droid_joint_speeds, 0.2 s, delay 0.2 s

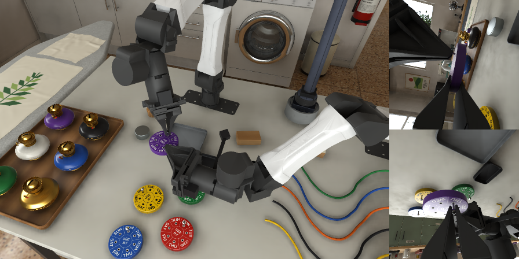R joints -10 -7 113 57 65 -51, 347 -311 120, 34 36 -87, -71 71 2, 6. L joints 49 65 66 -41 48 91, 382 -287 97, -1 -100 0, -2 0 -100, 11. Camera 743 -61 604, -64 -28 -72, -40 92 0

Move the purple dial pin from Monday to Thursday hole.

[-0.01, -0.04, 0.04, 0.02, -0.01, -0.01, 1.00, -0.02, -0.05, 0.17, -0.06, -0.03, 0.00, 0.51]
